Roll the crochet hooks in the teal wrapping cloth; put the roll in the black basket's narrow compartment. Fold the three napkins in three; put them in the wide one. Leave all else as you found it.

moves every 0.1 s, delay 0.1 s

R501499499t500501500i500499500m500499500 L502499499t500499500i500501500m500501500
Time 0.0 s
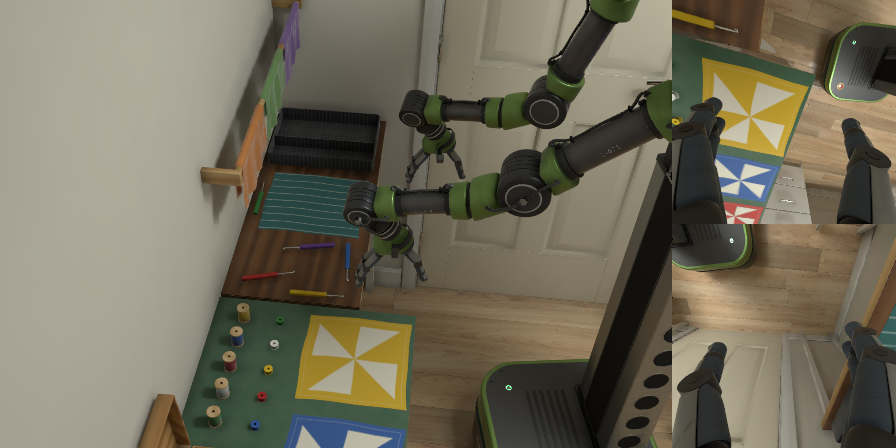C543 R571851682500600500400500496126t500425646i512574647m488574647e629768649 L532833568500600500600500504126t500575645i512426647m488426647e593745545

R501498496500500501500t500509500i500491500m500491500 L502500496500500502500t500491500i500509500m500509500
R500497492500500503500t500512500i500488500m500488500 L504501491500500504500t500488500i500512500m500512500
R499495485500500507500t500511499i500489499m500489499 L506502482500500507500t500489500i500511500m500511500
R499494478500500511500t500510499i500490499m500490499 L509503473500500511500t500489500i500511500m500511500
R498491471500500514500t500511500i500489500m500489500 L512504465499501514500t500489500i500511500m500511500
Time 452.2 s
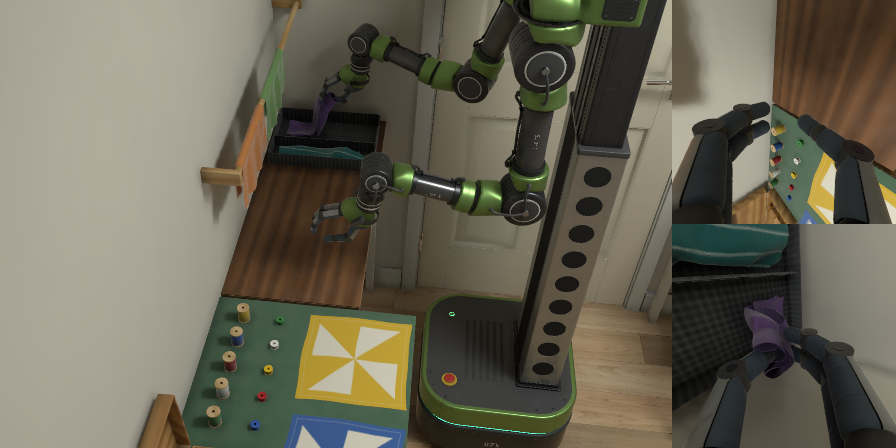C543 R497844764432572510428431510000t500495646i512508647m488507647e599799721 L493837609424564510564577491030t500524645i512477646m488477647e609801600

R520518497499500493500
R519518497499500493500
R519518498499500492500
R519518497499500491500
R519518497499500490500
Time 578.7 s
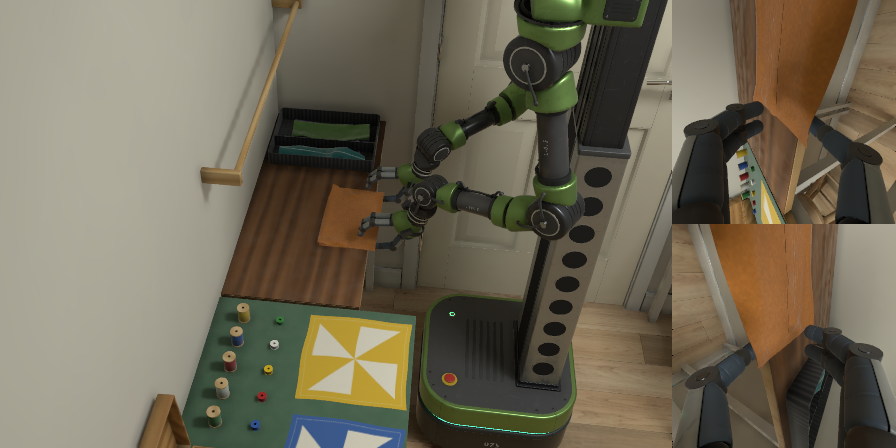C543 R530871689416553511447415507045t500468645i512530647m488530647e641799720 L524871641416553511552585493045t500532645i512470646m488470646e624798584

R501500500t500504500i500495500m500496500 L501500500t500496500i500504500m500504500
R502501499t500505500i500494500m500495500 L502501500t500495500i500505500m500505500
R503502499t500505500i500494500m500495500 L502502500m500505500
R503502500t500505500i500494500m500495500 L502502499t500495500i500505500m500505500
R503502500t500505500i500494500m500495500 L502502499t500495500i500504500m500505500
R503502500t500505500i500494500m500495500 L503502500i500504500m500505500
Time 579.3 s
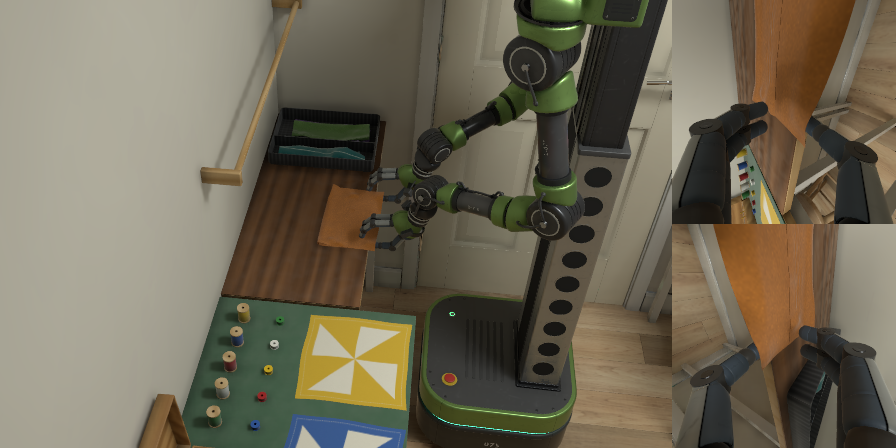C543 R531872689416553511448415507032t500475645i512523647m488524647e641798721 L524872640416553511552585493033t500525645i512476646m488476646e624798584

R503502500t500505500i500494500m500495500 L503502500t500495500i500504500m500505500
R503502500t500505500i500494500m500495500 Lt500496500i500504500m500505500
R502502500t500505500i500494500m500495500 L502502500t500496500i500504500m500505500
R502502500t500505500i500494500m500495500 L502502500t500496500i500504500m500505500
R503503500t500505500i500494500m500495500 L502502500t500496500i500504500m500505500
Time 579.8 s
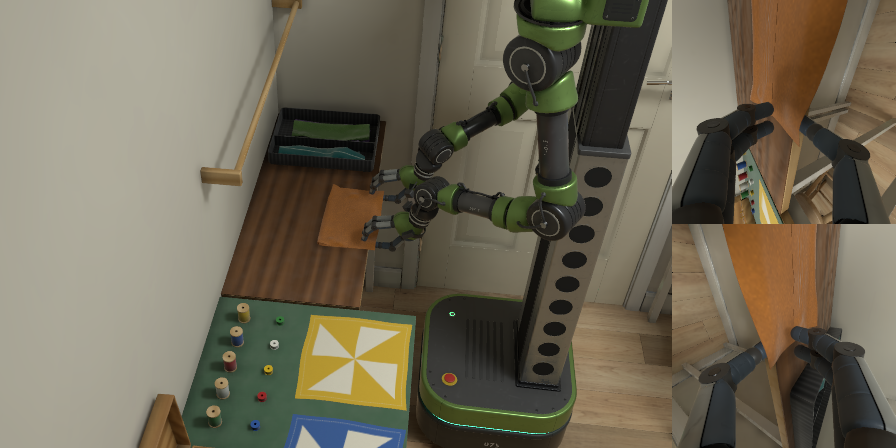C543 R532873689416553511448415507016t500482645i512514647m488517647e641798721 L525873640416553511552585493020t500519645i512481646m488483646e624798583

Rt500505500i500494500m500495500 L502502500t500496500i500504500m500505500
R503502499t500505500i500494500m500495500 L502502499t500496500i500504500m500505500
R503502499t500505500i500494499m500495500 L503502499t500496500i500504500m500505500
R503502499t500505500i500494499m500494500 Lt500496500i500504500m500505500
R503502500t500505500i500494500m500494500 L502502500t500495500i500504500m500505500
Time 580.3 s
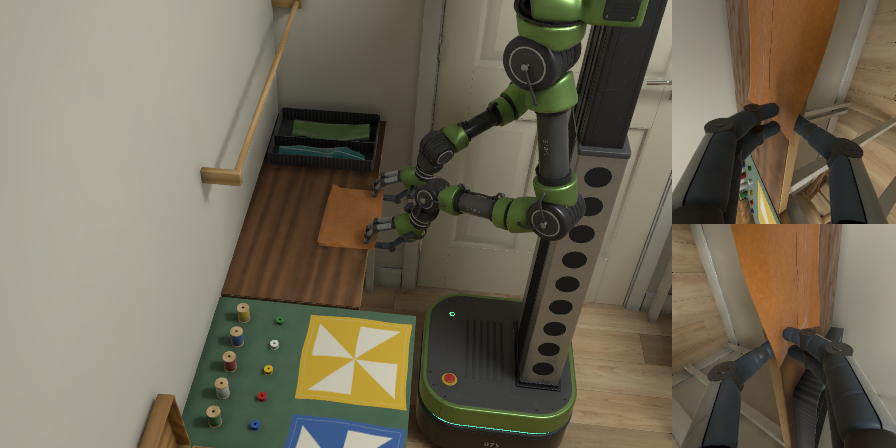C543 R533874689416553511448415507001t500490645i512506647m488510647e642798721 L526874640416553511552585493007t500513645i512487646m488490647e624798583

Rt500505500m500494500 Lt500495500i500505500m500505500
Rt500506500m500494500 Lt500495500i500505500m500505500
R501501500t500507499i500497498m500494499 L501500500t500495500i500505500m500505500
Rt500506497i500493497m500496498 Lt500501500i500505500m500505500
Rt500511495i500489496m500491496 Lt500501499i500505500m500505499
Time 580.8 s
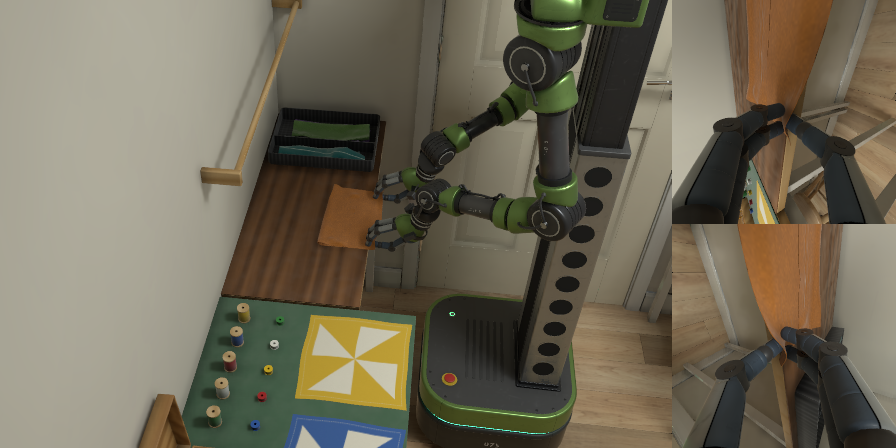C543 R533874689416553511448415507000t500493647i512506648m488505648e642798721 L526874640416553511552585493000t500508646i512493647m488495648e624798583

Rt500515492i500485494m500488494 Lt500500499i500506500
Rt500516492i500485493m500487494 Lt500495498i500502499m500505498
Lt500489496i500504497m500508496
Lt500485493i500507495m500511494
Lt500486493i500509495m500512494
